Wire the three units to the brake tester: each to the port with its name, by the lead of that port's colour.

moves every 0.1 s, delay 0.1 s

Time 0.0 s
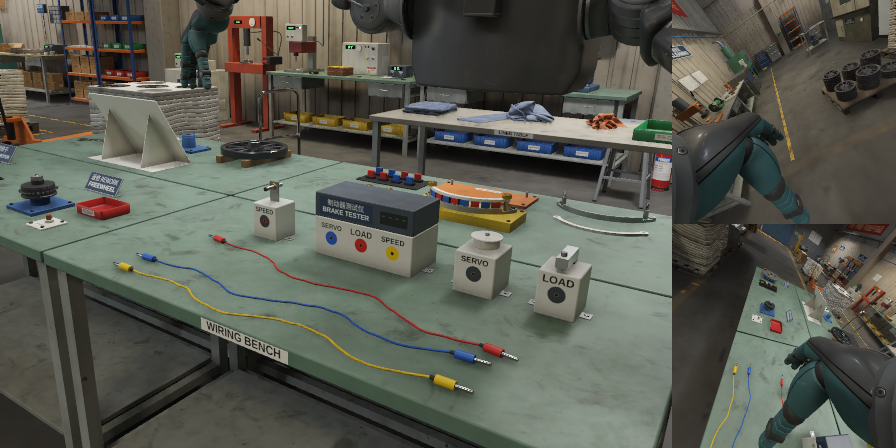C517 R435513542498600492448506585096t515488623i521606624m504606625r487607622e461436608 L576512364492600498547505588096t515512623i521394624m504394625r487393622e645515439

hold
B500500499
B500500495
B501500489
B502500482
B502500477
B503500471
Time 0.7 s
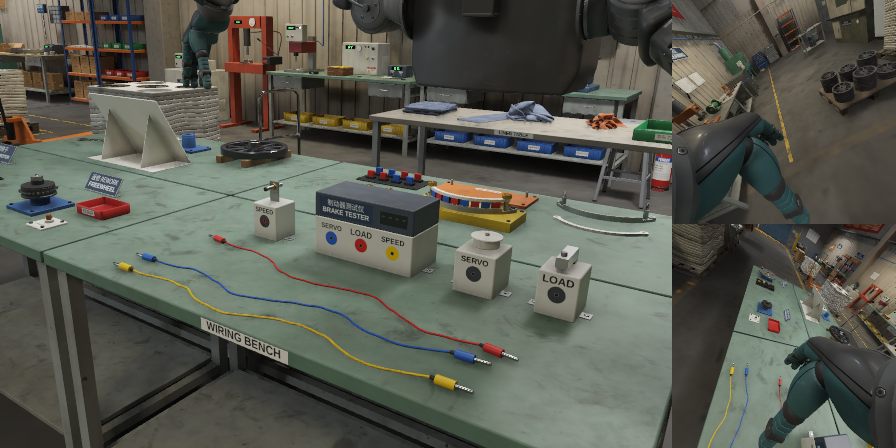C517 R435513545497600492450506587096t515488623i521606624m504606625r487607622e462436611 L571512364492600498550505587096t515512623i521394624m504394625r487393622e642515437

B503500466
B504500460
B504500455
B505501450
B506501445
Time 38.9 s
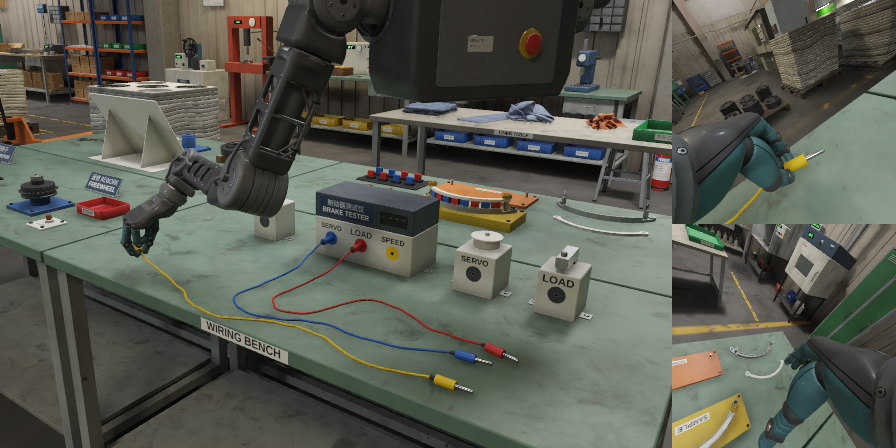C517 R618513652494600506600506505096t515488623i521606624m504606625r487607622e664436597 L392608564477597513577510563008t515467624i523442626m505445625r490458557e467553495

L538487523503525514500r500499499
L539491524500526511500e501495475
L541495527497527508500e496494482
L542499529495528505500e493495488
L543502530494529504500e493496492
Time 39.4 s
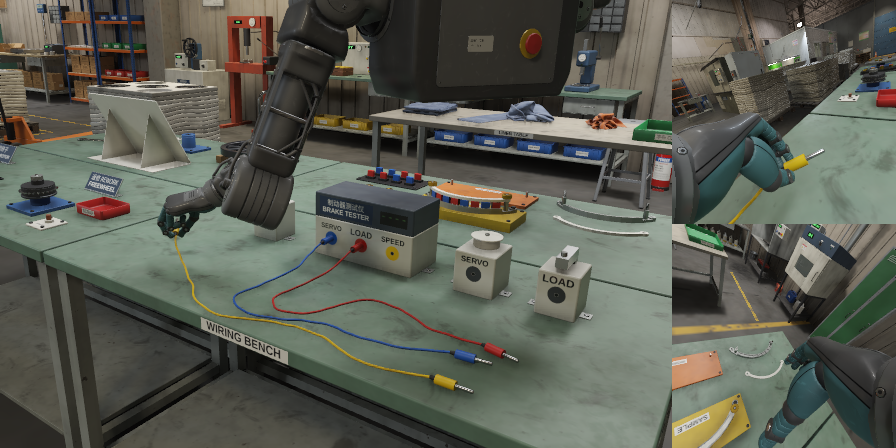C517 R618513652494600506600506505096t515488623i521606624m504606625r487607622e664435597 L411602576466590529593527525008t515467624i523442626m505445625r490457556e470552481

L539504527492527501500e489495497
L533505524488524494500
L527506523484522489500
L525508523483521488500
L524509520484519489500
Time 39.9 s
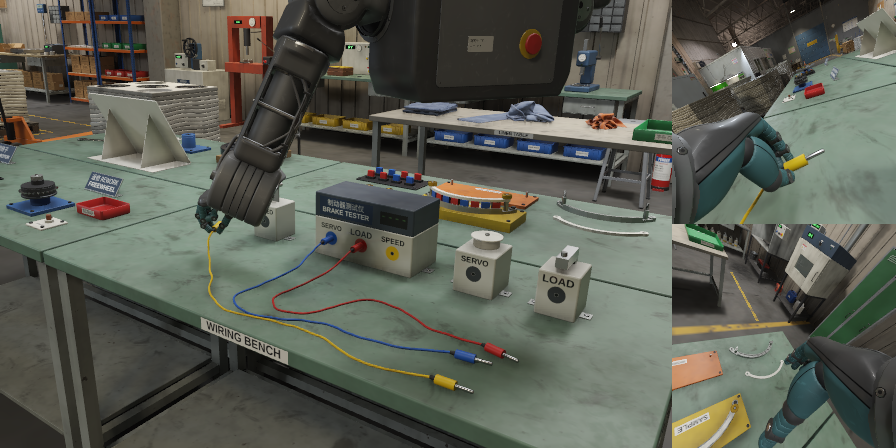C517 R618513652494600506600506505096t515488623i521606624m504606625r487607622e664436597 L430605589483595525595522478008t515467624i523442626m505445625r490457556e464550481

L520508517487516490500
L514506512490512492500
L509504508493508495500
L506502504496504497500
hold
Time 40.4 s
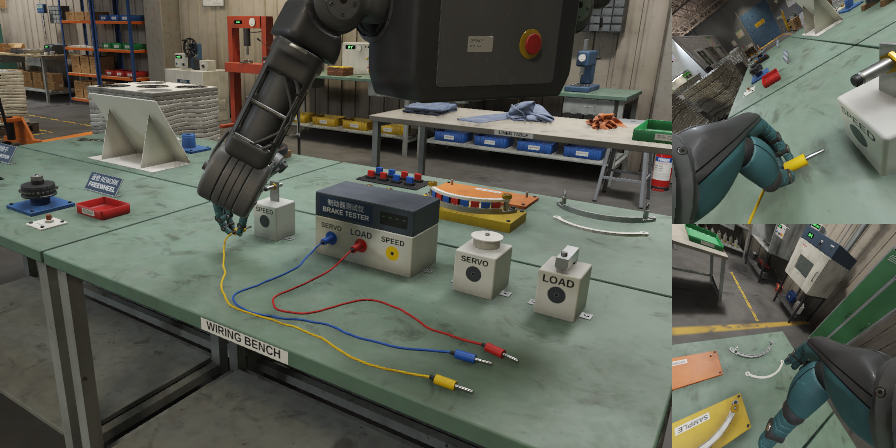C517 R618513652494600506600506505096t515488623i521606624m504606625r487607622e664436597 L440609596502600505588501452008t515467624i523442626m505445625r490457556e460550490

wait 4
L499500500
hold
hold
hold
L502499506501501500500
L506499512
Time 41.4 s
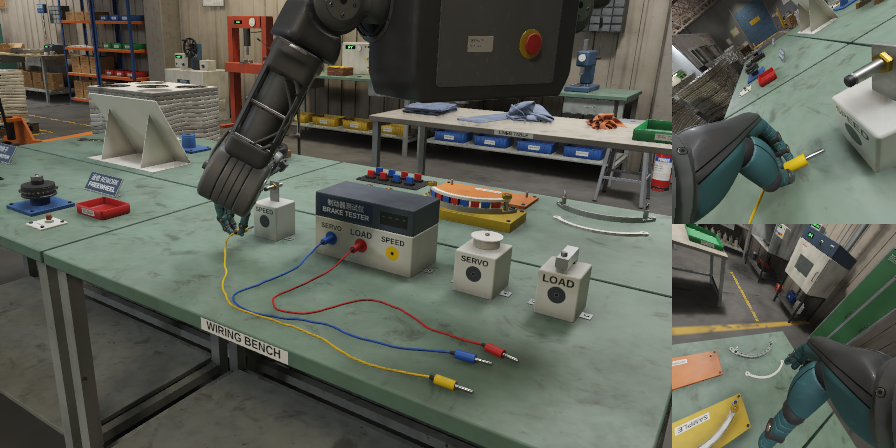C517 R618513652494600506600506505096t515488623i521606624m504606625r487607622e664436597 L441609596503600504587500451008t515467624i523442626m505445625r490457556e459550491

L509499517502502499500
L510500518e502502513
L509500515502501499500
L507499513501501499500
L508500511
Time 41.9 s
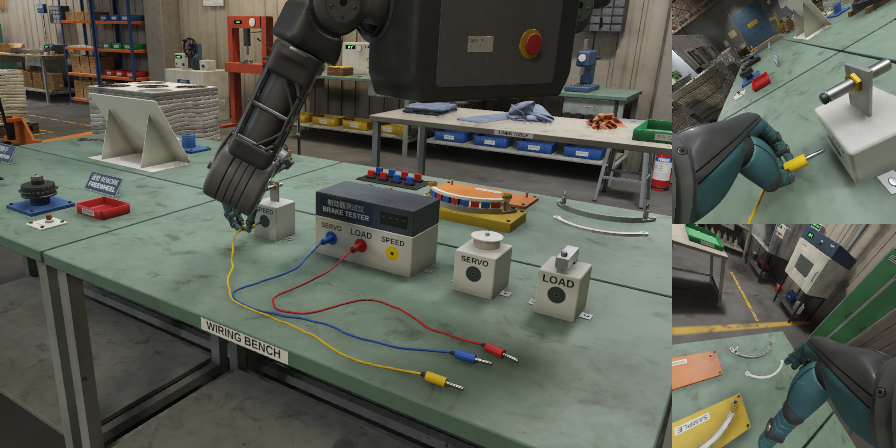C517 R618513652494600506600506505096t515488623i521606624m504606625r487607622e664436597 L444608604504600507586500449008t515467624i523442626m505445625r490457556e461551497

L508500511
L507500510
L507500510
L507499510
L508499512
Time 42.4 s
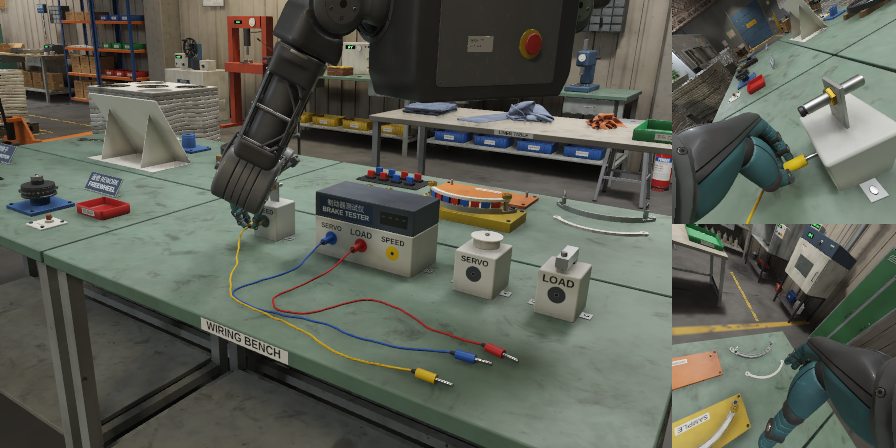C517 R618514652494600506600506505096t515488623i521606624m504606625r487607622e664436597 L448609608505600507586499449008t514467624i523442626m505445625r490457556e463552501

L508499511
hold
hold
hold
L508498506t505472489i498515494m500513494
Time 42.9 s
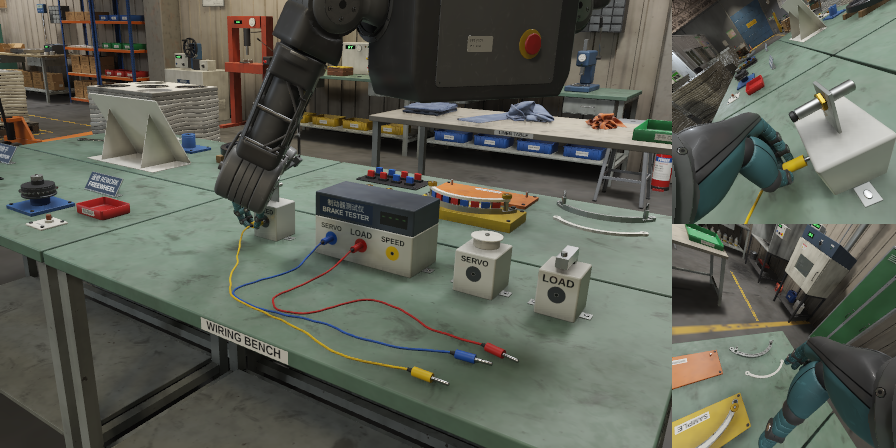C517 R617514651494600506600506505096t515488623i521606624m504606625r487607622e664436597 L449609610504600506586499449008t513467624i523443626m505445625r490457556e464552504

L512497507t508459479i496522490m500519489r500500501
L514497509t509454472i495525487m499523486
L515497511t509453472
L516496514i493526487
L518496515t510453472m498524486r500500499
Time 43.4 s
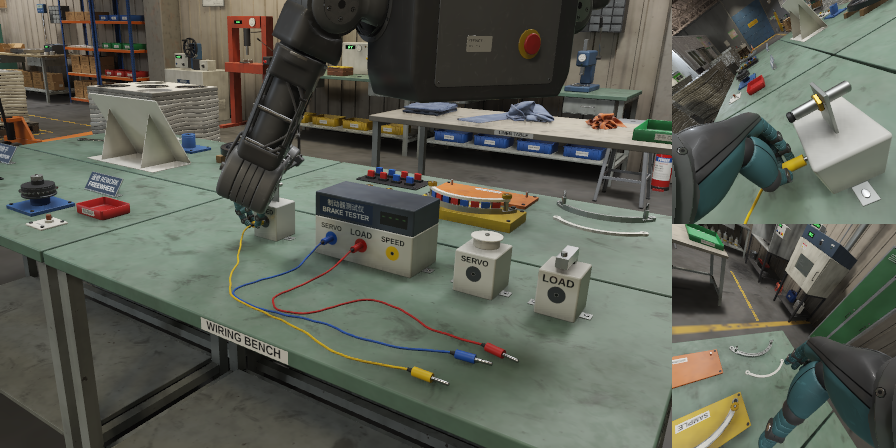C517 R617514651494600506600506505096t515488623i521606624m504606625r487607622e664436597 L450608610503600505586500450007t512465624i525443626m506445625r490457556e465553505

L518496515
L518496515
L518497517t510453471i494528486m498526484
L518497518
hold
